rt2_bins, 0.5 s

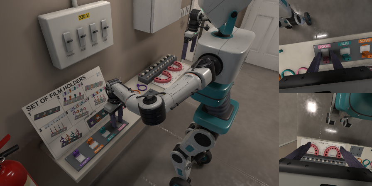R 290 -200 222, 0 0 -100, 0 100 0, 128. L 383 448 27, 0 0 -100, 0 100 0, 40. Base. Camera -111 930 795, 45 -63 -63, -81 -59 2

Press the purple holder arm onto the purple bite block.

0 128 128 128 128 128 128 0 148 88 176 127 121 128 210 128 128 128
